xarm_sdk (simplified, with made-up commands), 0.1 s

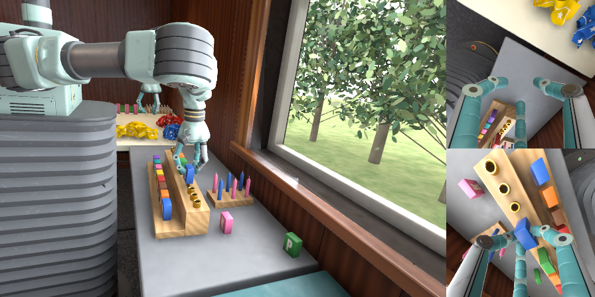R 432 -188 136, 5 0 -100, -46 89 -2, 20, tips 0 -13 146, 26 14 149, -10 6 146. L 365 398 203, 0 0 -100, 54 84 0, 49, tips 0 33 146, 28 -17 147, -28 -17 147. Base. Camera 230 -884 427, 37 88 -29, 93 -36 11
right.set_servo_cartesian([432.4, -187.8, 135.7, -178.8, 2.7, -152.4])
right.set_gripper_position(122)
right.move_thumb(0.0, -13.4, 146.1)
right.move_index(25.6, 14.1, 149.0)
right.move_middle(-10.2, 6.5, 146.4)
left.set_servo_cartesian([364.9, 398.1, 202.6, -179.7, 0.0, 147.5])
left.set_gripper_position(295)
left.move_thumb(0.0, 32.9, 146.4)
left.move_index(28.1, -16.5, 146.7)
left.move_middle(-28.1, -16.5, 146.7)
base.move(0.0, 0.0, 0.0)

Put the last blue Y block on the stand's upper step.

right.set_servo_cartesian([432.4, -187.3, 134.7, -178.5, 2.6, -152.6])
right.set_gripper_position(34)
right.move_thumb(0.0, -13.3, 146.6)
right.move_index(21.1, 12.1, 148.3)
right.move_middle(-7.7, 6.3, 146.1)
left.set_servo_cartesian([364.6, 398.1, 202.7, -179.8, 0.0, 147.5])
left.set_gripper_position(299)
left.move_thumb(0.0, 33.1, 146.5)
left.move_index(28.2, -16.6, 146.7)
left.move_middle(-28.2, -16.6, 146.7)
base.move(0.1, 0.0, 0.0)
